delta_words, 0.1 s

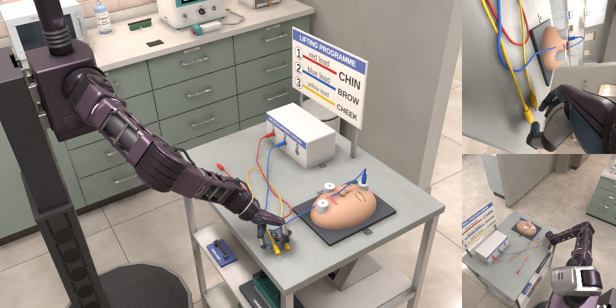R 52 916 863, 16 80 -58, 96 0 27, 12, tips 14 22 90, 14 57 92, 5 36 62, -8 33 55, -17 33 50. Base. Camera 938, -4 57 82, 100 8 0

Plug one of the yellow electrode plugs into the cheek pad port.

R left 2 down 19 near 1 tipaway 0t500500500i500501500m500500500r500501499l500500500 B500500500
